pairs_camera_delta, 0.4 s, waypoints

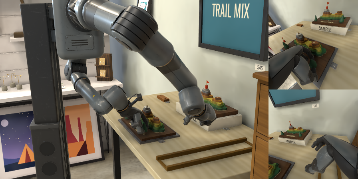R 236 118 1205, -21 55 81, 94 -12 33, 64, tips 17 6 124, 27 87 125, 6 87 125, -13 41 66. L 43 181 1338, 40 91 4, -23 14 -96, 10, tips 17 -28 107, 25 -63 109, 6 -45 63, -13 -42 57. Base. Camera 566, -3 -96 -27

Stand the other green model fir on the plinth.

R: position x=+0 y=+0 z=+0 rotation rx=+0.0 ry=+0.0 rz=-0.1 grip=-1 thumb thumb_x=+0 thumb_y=+0 thumb_z=+0 index index_x=+0 index_y=+0 index_z=+0 middle middle_x=+0 middle_y=+0 middle_z=+0 ring ring_x=+0 ring_y=+0 ring_z=+0 | L: position x=+1 y=+10 z=+2 rotation rx=+0.0 ry=+0.0 rz=+0.0 grip=-10 thumb thumb_x=+2 thumb_y=-6 thumb_z=-2 index index_x=-1 index_y=+8 index_z=-4 middle middle_x=+0 middle_y=+0 middle_z=+0 ring ring_x=+0 ring_y=-1 ring_z=+0 | base forward=+0 left=+0 turn_left=+0.0
